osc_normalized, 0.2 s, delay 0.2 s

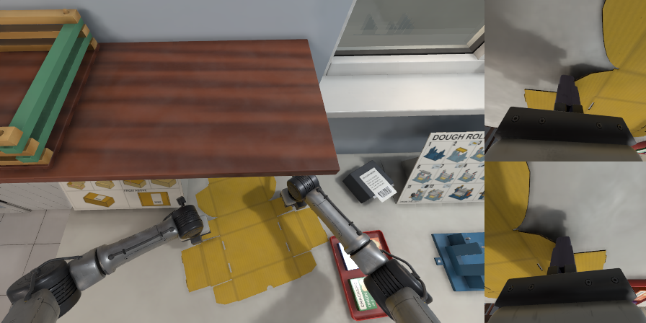R 474 -186 28, 0 0 -100, 31 -95 0, 0. L 360 157 26, 0 1 -100, 31 -95 -1, 0. Base. Head 0 63. Camera 223 0 847, 45 0 -89, 0 -100 0

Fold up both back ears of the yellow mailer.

[-0.067, 0.028, 0.000, 0.000, 0.000, -0.143, 1.00, 0.123, 0.066, 0.000, -0.003, -0.010, -0.141, 1.00, 0.000, 0.000, 0.000, 0.000, 0.000]
